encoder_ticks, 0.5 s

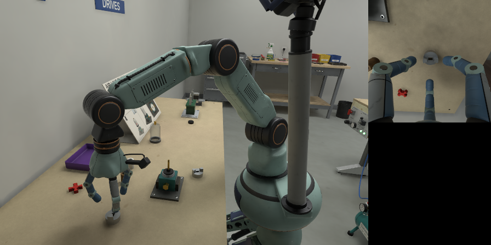R joints -43 29 76 -8 67 -20, 415 381 72, 0 1 -100, 41 91 1, 59, tips 0 -37 147, 32 19 147, -33 19 147. Torso joints 152. Base. Camera 176 834 497, 11 -92 -38, -99 -14 4
1561,2376,2908,1956,2813,1819,59,0,-37,147,32,19,147,-33,19,147,152,0,0,2048

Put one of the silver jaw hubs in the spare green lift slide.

1562,2386,2917,1955,2792,1821,59,0,-38,147,33,19,147,-33,19,147,152,0,0,2048
